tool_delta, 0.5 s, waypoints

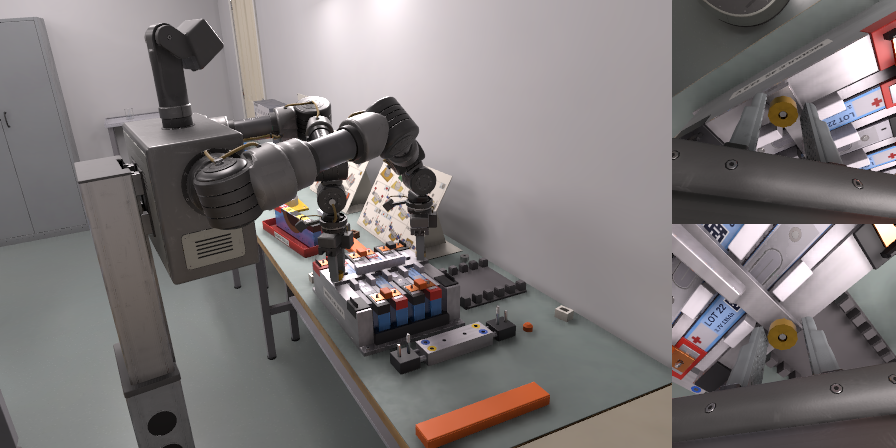R 185 601 1309, 0 100 0, 16 0 99, 36. L -41 602 1220, 0 100 0, 36 0 93, 36. Base. Camera 726, -3 36 93, 100 8 0

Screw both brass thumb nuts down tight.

R500501501500500496476 L500500500500500497476
